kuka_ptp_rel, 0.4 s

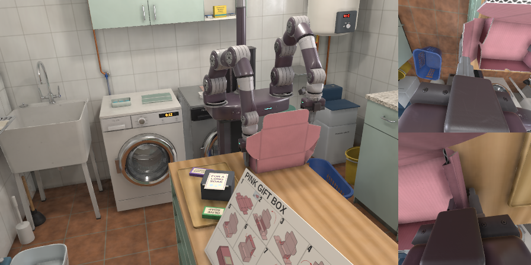R joints -11 31 34 102 1 13 9, 391 -125 15, 0 0 -100, 1 -100 0, 21. L joints -2 8 29 107 3 38 -5, 390 173 168, -1 -3 -100, -8 -100 3, 0. Torso joints 759. Base. Camera 1630 -613 746, -90 19 -39, 23 97 -6

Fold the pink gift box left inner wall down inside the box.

R: PTP_REL {A1 0.05, A2 -0.02, A3 0.03, A4 0.01, A5 0.06, A6 -0.04, A7 -0.11}
R: GRIP(21.8)
L: PTP_REL {A1 9.42, A2 5.18, A3 4.63, A4 -2.07, A5 15.14, A6 -5.05, A7 -19.87}
